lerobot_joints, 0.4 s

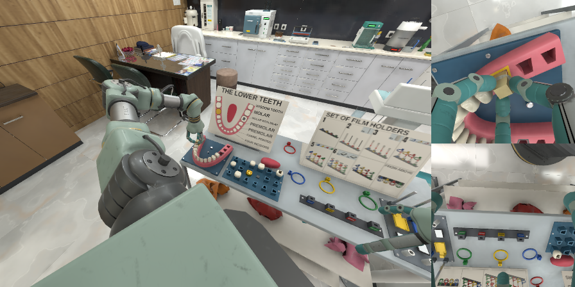R joints 92 33 -81 114 -126 121 130, 436 -120 256, 0 0 -100, 0 100 0, 142, tips 0 -82 147, 71 41 147, -71 41 147. L joints 45 90 -71 92 -114 76 24, 325 606 63, 1 2 -100, 75 67 2, 18, tips 0 17 146, 16 -9 146, -15 -9 147. Torso joints 452. Base. Head 54 46. Camera 72 68 646, 40 56 -72, 81 -58 0
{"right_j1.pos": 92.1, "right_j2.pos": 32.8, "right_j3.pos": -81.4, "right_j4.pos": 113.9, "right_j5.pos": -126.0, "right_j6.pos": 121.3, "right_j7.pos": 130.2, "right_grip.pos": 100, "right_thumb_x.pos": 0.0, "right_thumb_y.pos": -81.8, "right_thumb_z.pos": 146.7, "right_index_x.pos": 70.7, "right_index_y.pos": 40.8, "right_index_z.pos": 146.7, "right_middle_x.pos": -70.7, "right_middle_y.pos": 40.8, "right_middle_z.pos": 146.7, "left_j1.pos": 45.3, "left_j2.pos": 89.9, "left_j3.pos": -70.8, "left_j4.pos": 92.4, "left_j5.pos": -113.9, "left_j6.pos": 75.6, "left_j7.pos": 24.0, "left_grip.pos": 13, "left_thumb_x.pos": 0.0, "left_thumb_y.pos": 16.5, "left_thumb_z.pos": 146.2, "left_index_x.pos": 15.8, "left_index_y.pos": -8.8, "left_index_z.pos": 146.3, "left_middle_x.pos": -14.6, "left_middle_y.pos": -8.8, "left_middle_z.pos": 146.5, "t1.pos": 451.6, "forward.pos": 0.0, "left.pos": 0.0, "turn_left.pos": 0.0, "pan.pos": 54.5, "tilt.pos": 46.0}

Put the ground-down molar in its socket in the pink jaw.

{"right_j1.pos": 92.1, "right_j2.pos": 32.8, "right_j3.pos": -81.4, "right_j4.pos": 114.0, "right_j5.pos": -126.0, "right_j6.pos": 121.3, "right_j7.pos": 130.2, "right_grip.pos": 100, "right_thumb_x.pos": 0.0, "right_thumb_y.pos": -81.8, "right_thumb_z.pos": 146.7, "right_index_x.pos": 70.7, "right_index_y.pos": 40.8, "right_index_z.pos": 146.8, "right_middle_x.pos": -70.7, "right_middle_y.pos": 40.8, "right_middle_z.pos": 146.8, "left_j1.pos": 44.1, "left_j2.pos": 88.7, "left_j3.pos": -71.5, "left_j4.pos": 91.3, "left_j5.pos": -113.5, "left_j6.pos": 73.1, "left_j7.pos": 24.9, "left_grip.pos": 2, "left_thumb_x.pos": 0.0, "left_thumb_y.pos": 10.1, "left_thumb_z.pos": 143.6, "left_index_x.pos": 6.8, "left_index_y.pos": -5.4, "left_index_z.pos": 142.2, "left_middle_x.pos": -5.0, "left_middle_y.pos": -3.1, "left_middle_z.pos": 141.9, "t1.pos": 451.6, "forward.pos": 0.1, "left.pos": -0.1, "turn_left.pos": 0.0, "pan.pos": 54.4, "tilt.pos": 46.0}
